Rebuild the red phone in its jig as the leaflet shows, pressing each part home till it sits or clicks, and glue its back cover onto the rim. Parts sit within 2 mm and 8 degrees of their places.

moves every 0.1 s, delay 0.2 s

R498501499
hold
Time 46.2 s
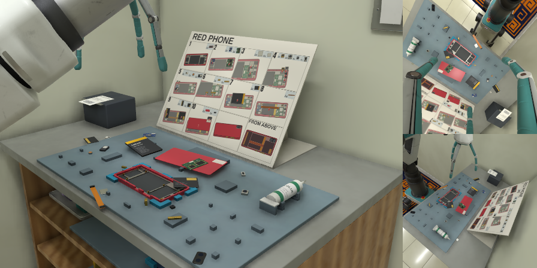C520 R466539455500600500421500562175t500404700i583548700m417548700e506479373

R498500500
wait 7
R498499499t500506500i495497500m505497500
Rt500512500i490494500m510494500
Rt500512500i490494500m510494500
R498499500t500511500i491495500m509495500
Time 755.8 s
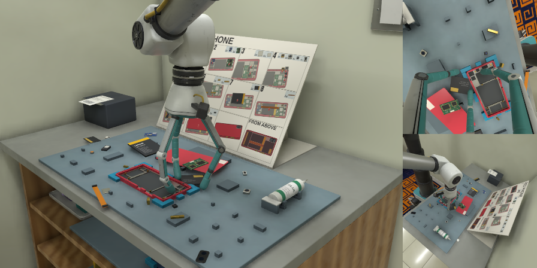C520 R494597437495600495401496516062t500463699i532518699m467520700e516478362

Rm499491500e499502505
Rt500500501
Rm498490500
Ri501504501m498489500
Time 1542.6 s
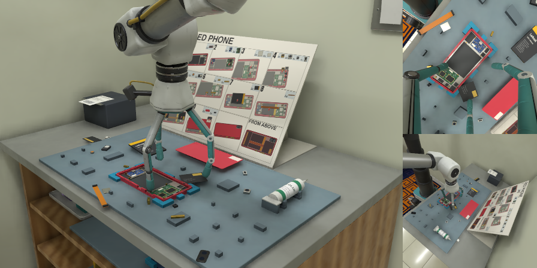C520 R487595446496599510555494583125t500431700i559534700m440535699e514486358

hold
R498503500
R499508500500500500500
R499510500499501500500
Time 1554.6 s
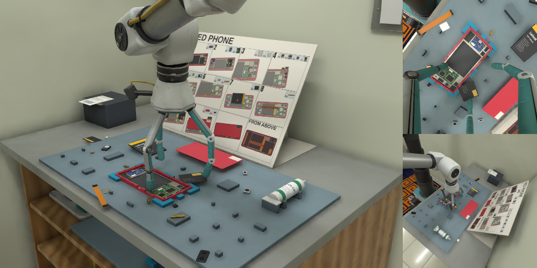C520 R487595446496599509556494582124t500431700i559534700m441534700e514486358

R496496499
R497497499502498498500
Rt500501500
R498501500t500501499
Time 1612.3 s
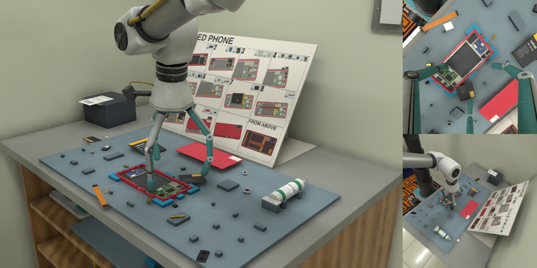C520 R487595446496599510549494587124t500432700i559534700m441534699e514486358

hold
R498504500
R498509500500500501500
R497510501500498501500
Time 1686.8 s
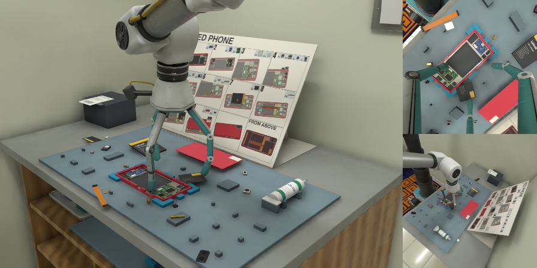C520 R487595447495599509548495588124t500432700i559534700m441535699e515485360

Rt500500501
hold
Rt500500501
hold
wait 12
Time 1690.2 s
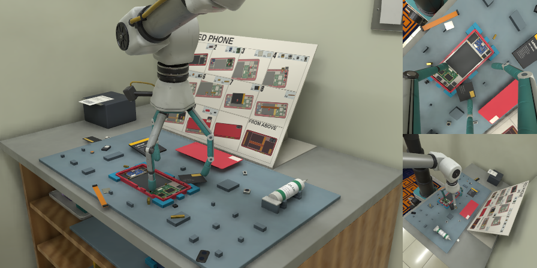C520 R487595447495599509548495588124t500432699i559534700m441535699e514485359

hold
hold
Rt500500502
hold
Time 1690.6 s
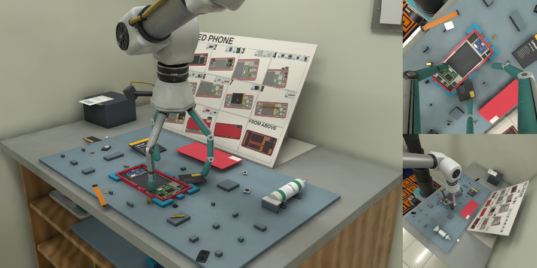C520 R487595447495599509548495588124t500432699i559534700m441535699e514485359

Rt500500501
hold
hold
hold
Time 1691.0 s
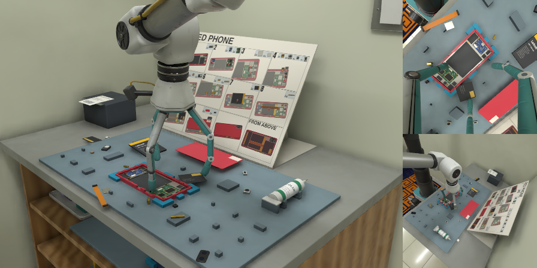C520 R487595447495599509548495588124t500432700i559534700m441535699e515485359

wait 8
Rt500501500
hold
hold
hold
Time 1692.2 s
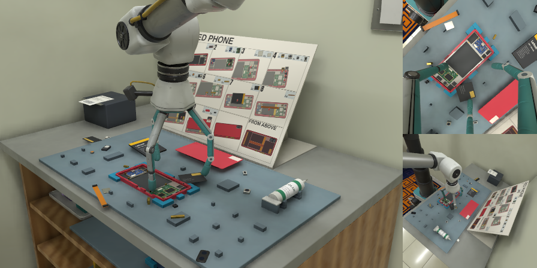C520 R487595447495599509548495588124t500432699i559534700m441535699e515485359

hold
hold
hold
Rt500500501
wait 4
R498504498503502498500
R499499497503504497500
R500496497503505497500
hold
hold
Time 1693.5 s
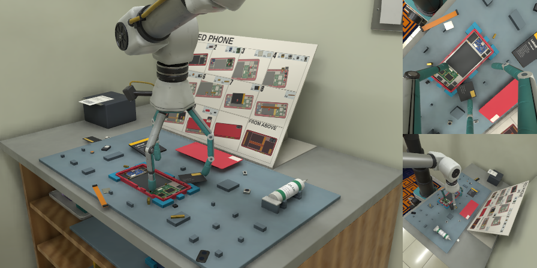C520 R487595446496599509550494587123t500432700i559534700m441535699e515485359

hold
hold
Rt500500499
hold
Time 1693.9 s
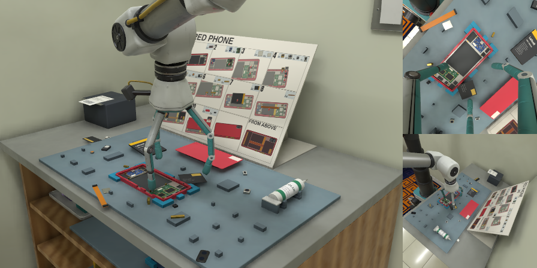C520 R487594446498599511551491585124t500432700i559534700m441535699e515486357

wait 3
R498501499
R498505500
R498509500500500501500
R497510501500498501500
R497509501500496501500
R496508501500496500500t500500501
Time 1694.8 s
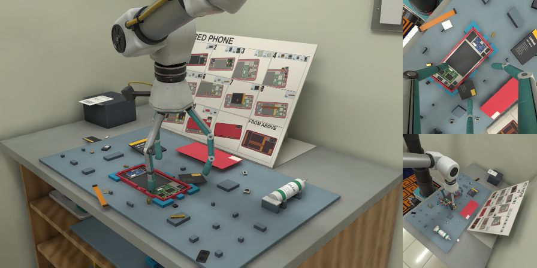C520 R487595446497599511551492585124t500431699i559534700m441535699e514486357

R497508500501497499500
hold
hold
R498507498
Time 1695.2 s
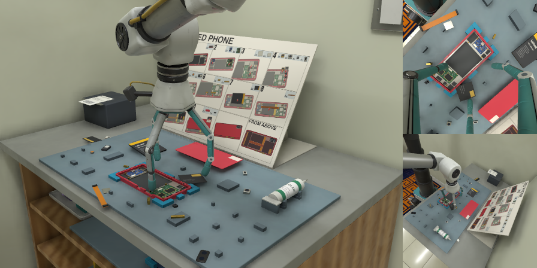C520 R487595447495599509548494588124t500431699i559534700m441535699e514486359

Rt500500502
hold
hold
hold
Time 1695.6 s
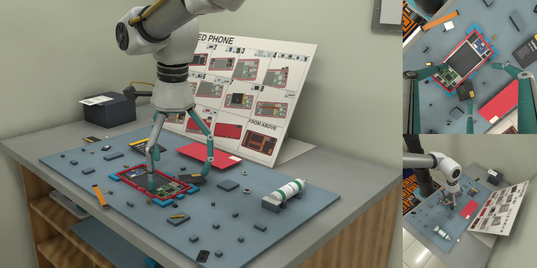C520 R487595447495599509547495588124t500431699i559534700m441535699e514486359

hold
hold
hold
hold
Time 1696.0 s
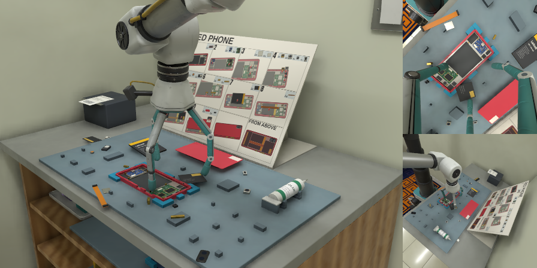C520 R487595447495599509547495588124t500432700i559534700m441535699e514486359

Rt500501500
hold
hold
hold
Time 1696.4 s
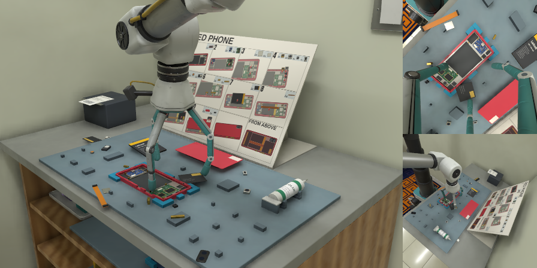C520 R487595447495599509547495588124t500432700i559534700m441535699e514486359

hold
hold
hold
Rt500500501
hold
hold
hold
hold
hold
Rt500499500
Rt500499500
Rt500499500
Rt500500501
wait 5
R498506498503501498500
R499502497503503498500
R500497497503505497500
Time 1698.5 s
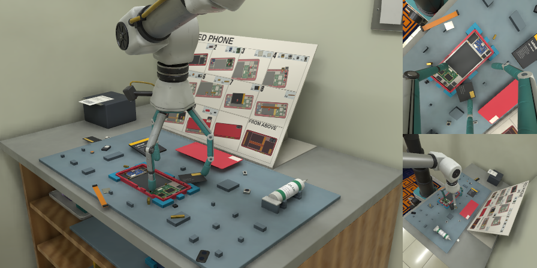C520 R487595447495599509548495588124t500432699i559534700m441535699e514486359

R500496497
R499497498502503498500
hold
R498501500
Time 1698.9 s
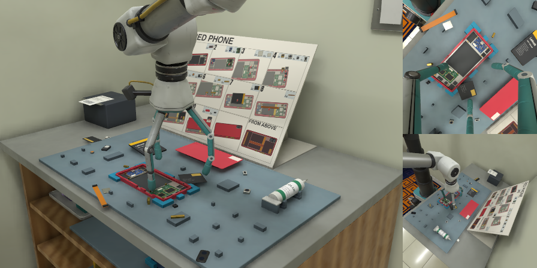C520 R487594446497599511551492586124t500431700i559534700m441535699e514486357

R498505500e500500504
R498509500e500501506
R498509500500497501500t500500499
R497510501500495500500
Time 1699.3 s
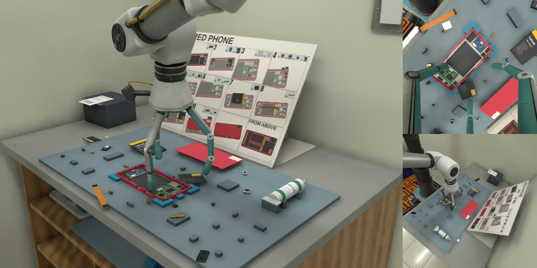C520 R487594446497599511552492585124t500431700i559534700m441535699e514486357

Rt500501500
hold
hold
Rt500502501
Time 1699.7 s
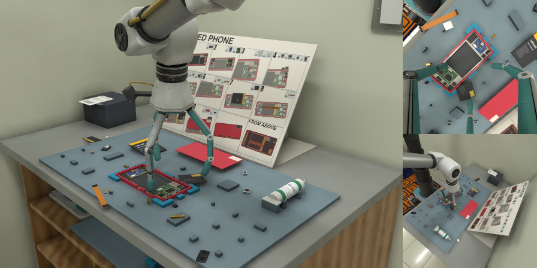C520 R487595447496599510548494587124t500431699i559534700m441535699e515485359

hold
hold
Rt500502502
hold
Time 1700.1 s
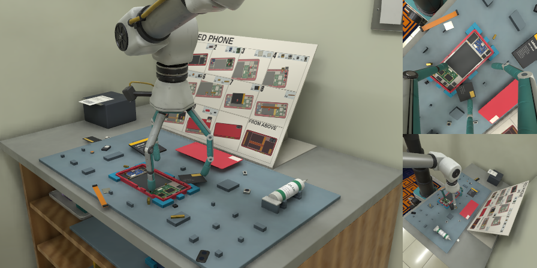C520 R487595447495599509548494587124t500431699i559534700m441535699e515485359

hold
hold
hold
hold
hold
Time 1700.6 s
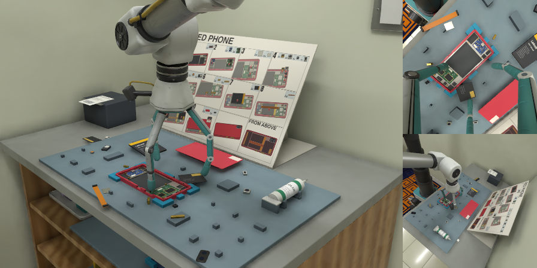C520 R487595447495599509548495588124t500431700i559534700m441535699e515485360

hold
hold
hold
hold
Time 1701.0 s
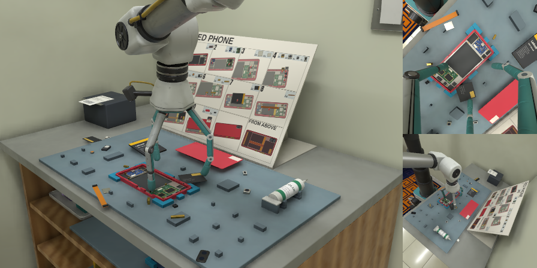C520 R487595447495599509548495588124t500431700i559534700m441535699e515485360

hold
hold
hold
hold
hold
Rt500502501
hold
hold
hold
hold
Rt500503500
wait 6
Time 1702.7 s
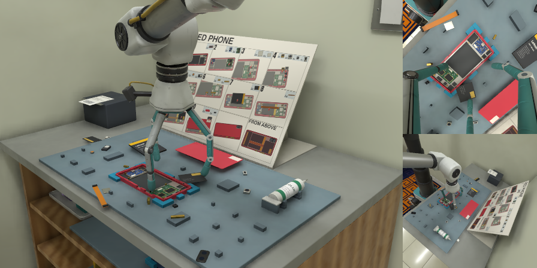C520 R487595447495599509548495588124t500432699i559534700m441535699e515485360

Rt500502502
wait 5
R499506498503502497500
R500505497504505497500
hold
hold
hold
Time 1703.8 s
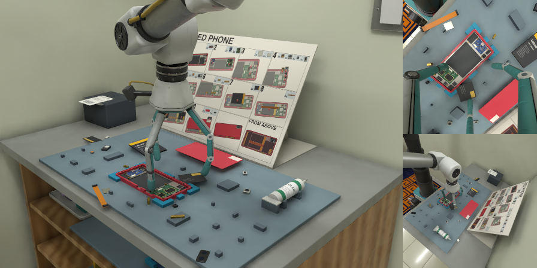C520 R487595446496600509550494587124t500431700i559534700m441535699e515485359

R499506499t500503500
hold
hold
R498501499
R498498499502500499500
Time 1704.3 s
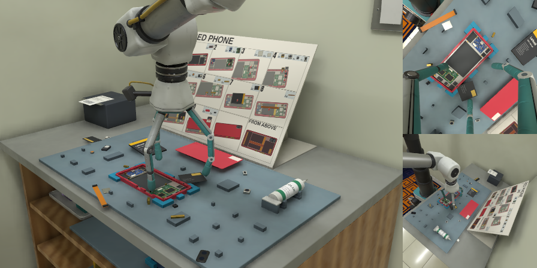C520 R487595446497599510552493585124t500432699i559534700m441535699e515485358

R498497499
R499498499501500499500
Rt500498500
R498501500
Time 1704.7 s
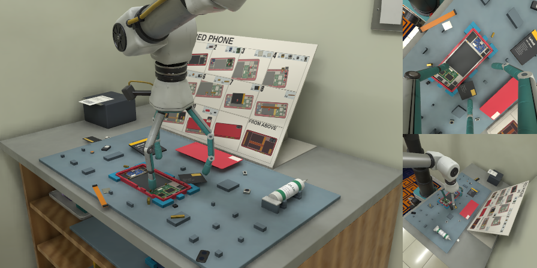C520 R487594446497599511552492585122t500434700i559534700m441535699e515485357

R498505500
R498509500500499501500
R498509501500497501500
R497509501500495500500t500499500
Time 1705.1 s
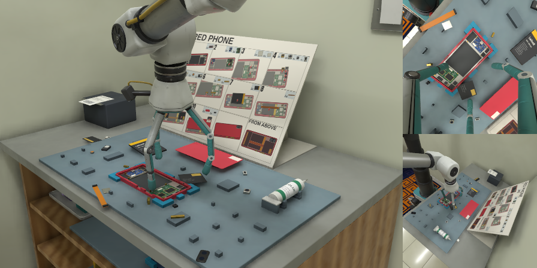C520 R487594446497599512551491585123t500432700i559534700m441535699e515485357

R497509501
hold
hold
hold
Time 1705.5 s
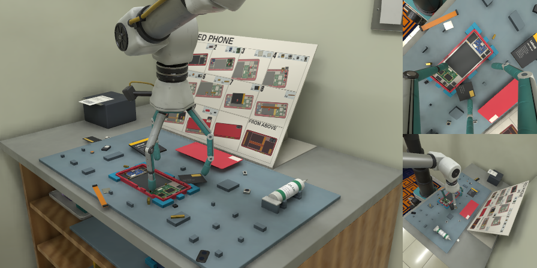C520 R487595447495599510548494588124t500431699i559534700m441535699e515485359

hold
R498507498
hold
hold
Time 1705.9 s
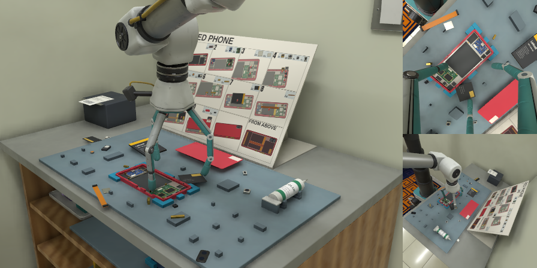C520 R487595447495599509547494588124t500432699i559534700m441535699e515485359

hold
hold
hold
Rt500499502
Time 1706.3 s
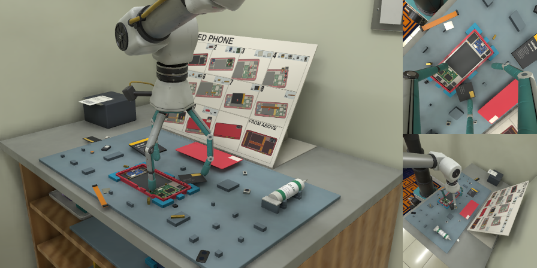C520 R487595447495599509547494588124t500432699i559534700m441535699e515485359

hold
hold
hold
Rt500499500
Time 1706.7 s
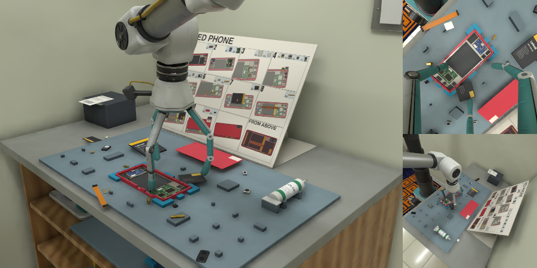C520 R487595447495599509547494588123t500432700i559534700m441535699e515485359

hold
R498507498
R499502497503502498500
R500498496503505498500t500499500
R500497497
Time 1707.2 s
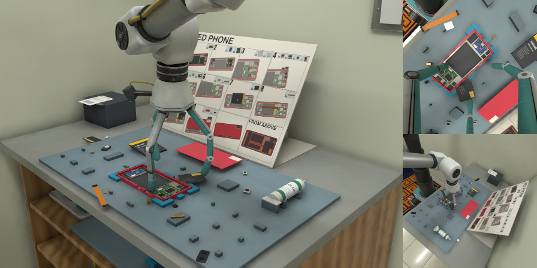C520 R487595447495599509547495588124t500432700i559534700m441535699e515485359

hold
R499498499
hold
R499504500
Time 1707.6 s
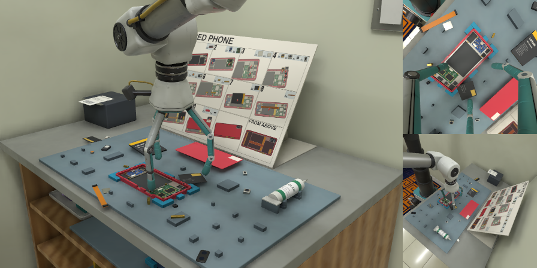C520 R487594446497599511551492586124t500431700i559534700m441535699e515485357

R498509500t500501500
R497510501500498500500
R496509501500496500500t500501500
R497509501500496500500
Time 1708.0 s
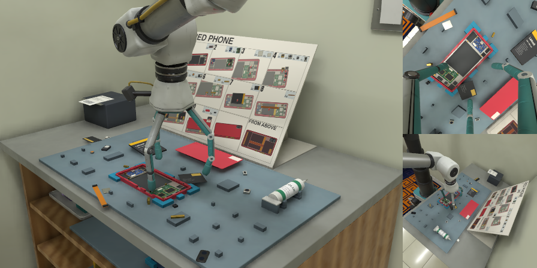C520 R487595446497599512551492586124t500431699i559534700m441535699e515486357

R497508500501497499500
hold
R498507499
Rt500501501
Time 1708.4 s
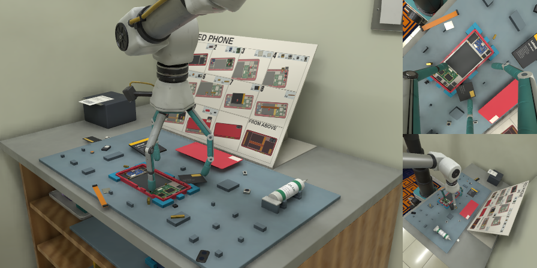C520 R487595447495599509548494588124t500431699i559534700m441535699e515486359

hold
hold
Rt500501502
hold
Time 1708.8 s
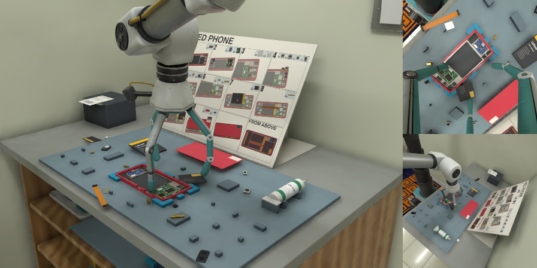C520 R487595447495599509547495588124t500431699i559534700m441535699e515486359

Rt500502502
Rt500502501
hold
hold
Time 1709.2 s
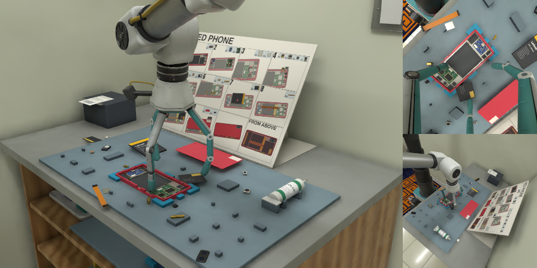C520 R487595447495599509547495588124t500431700i559534700m441535699e515486359

hold
hold
hold
Rt500502500
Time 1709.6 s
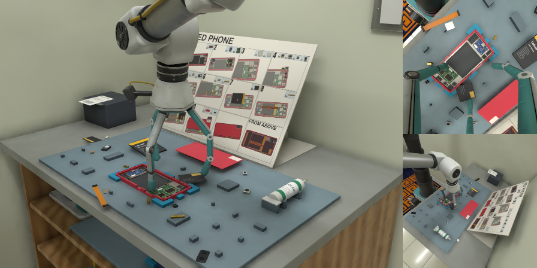C520 R487595447495599508547495588124t500431700i559534700m441535699e515486359

R499507499503501498500
R499502498503503498500
R500497497503505497500
R500496497503505497500
hold
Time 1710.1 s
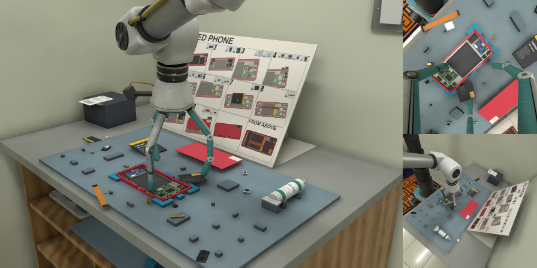C520 R487595446495599509548495588124t500432699i559534700m441535699e515486359

R499498499t500499500
hold
R499500501501500500500
hold
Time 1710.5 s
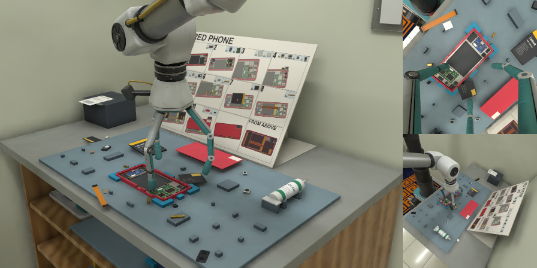C520 R487594446498599511551492585123t500433700i559534700m441535699e515486357

Rt500499500
R498500499
hold
hold
